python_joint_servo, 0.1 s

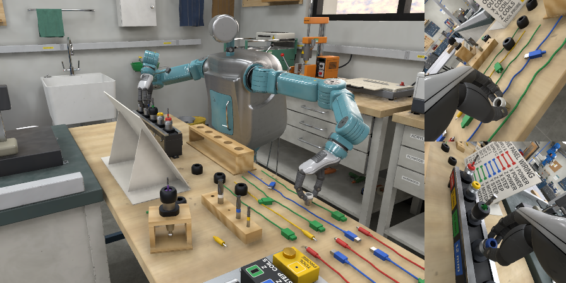R joints 77 44 -48 125 72 -87 25, 467 -128 151, 1 0 -100, 71 70 0, 17, tips 15 31 124, 24 63 125, 6 63 124. L joints 104 108 -103 60 130 -67 -74, 278 717 35, 0 0 -100, -97 26 0, 20, tips 15 -30 125, 24 -64 126, 6 -65 126. Torso joints 236. Base. Camera 971 1354 521, -47 -82 -34, -87 50 0
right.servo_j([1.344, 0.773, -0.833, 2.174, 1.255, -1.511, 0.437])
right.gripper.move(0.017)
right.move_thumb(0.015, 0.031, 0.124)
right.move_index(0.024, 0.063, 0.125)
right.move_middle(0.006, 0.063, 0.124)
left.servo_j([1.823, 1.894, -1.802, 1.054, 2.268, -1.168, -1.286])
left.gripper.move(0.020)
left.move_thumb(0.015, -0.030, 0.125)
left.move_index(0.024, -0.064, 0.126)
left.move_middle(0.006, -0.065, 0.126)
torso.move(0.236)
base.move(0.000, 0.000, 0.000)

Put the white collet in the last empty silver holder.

right.servo_j([1.341, 0.773, -0.835, 2.173, 1.255, -1.511, 0.435])
right.gripper.move(0.002)
right.move_thumb(0.018, 0.053, 0.116)
right.move_index(0.021, 0.050, 0.120)
right.move_middle(0.006, 0.054, 0.121)
left.servo_j([1.823, 1.893, -1.807, 1.054, 2.269, -1.165, -1.287])
left.gripper.move(0.004)
left.move_thumb(0.017, -0.047, 0.118)
left.move_index(0.023, -0.060, 0.123)
left.move_middle(0.006, -0.059, 0.122)
